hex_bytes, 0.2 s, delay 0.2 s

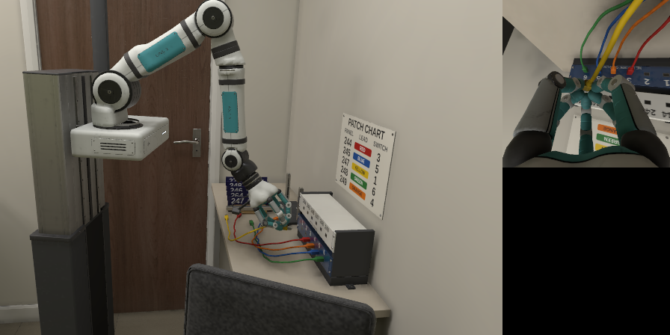R 126 493 1130, 63 75 -19, 67 -41 62, 9, tips 0 -17 144, 18 1 143, 7 8 141, -6 8 141, -9 -5 140. Base. Camera 651, 1 27 96, 100 -5 0

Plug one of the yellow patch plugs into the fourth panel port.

8238F884772D8B668AFFF800800800800800800800800800800800800800800800800800800
